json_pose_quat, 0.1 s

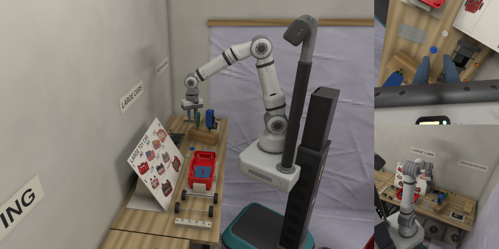R 439 243 239, -1 0 -100, 52 85 0, 24. Camera -390 1251 867, 58 -68 -45, -76 -64 -2
{"arm": {"position": [0.439, 0.243, 0.239], "rotation": [0.002, -0.272, -0.962, 0.001], "gripper": 0.024}}

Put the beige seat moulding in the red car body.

{"arm": {"position": [0.468, 0.215, 0.249], "rotation": [0.002, -0.355, -0.935, 0.001]}}
